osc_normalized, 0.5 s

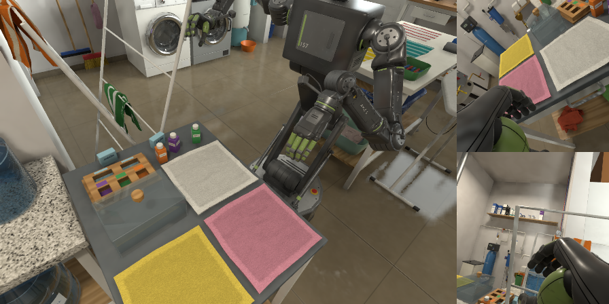R 406 -340 1131, 68 54 -50, 63 -8 78, 40, tips 15 19 124, 21 74 126, 4 75 125, -12 75 122, -27 77 109. L 450 199 967, 0 1 -100, -100 -1 0, 64, tips 15 -8 124, 21 -86 125, 4 -86 125, -12 -87 122, -27 -89 109. Base. Camera 1033 428 1495, -54 -48 -70, -71 71 6

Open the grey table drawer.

[-0.001, 0.021, 0.007, 0.000, 0.000, 0.000, 0.17, 0.000, 0.000, 0.000, 0.000, 0.000, 0.000, 0.000, 0.000, 0.000, 0.000, 0.000, 0.000, 0.000, 0.000, 0.000, 0.000, 0.019, -0.004, 0.000, 0.000, 0.000, -0.32, 0.000, 0.000, 0.000, 0.000, 0.000, 0.000, 0.000, 0.000, 0.000, 0.000, 0.000, 0.000, 0.000, 0.000, 0.000, 0.038, 0.622, -0.057]
